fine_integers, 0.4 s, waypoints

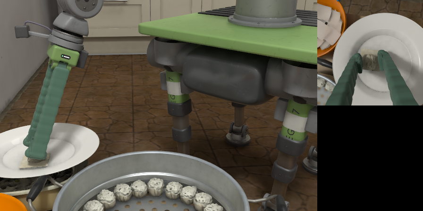R 654 -202 315, 36 -12 -92, -44 -90 -5, 38. Camera 995 437 682, -70 -60 -38, -65 76 0
65435,-20157,31516,29642,-7020,6029,3816

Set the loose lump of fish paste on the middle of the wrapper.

64551,-19836,35498,29831,-7062,5146,6517
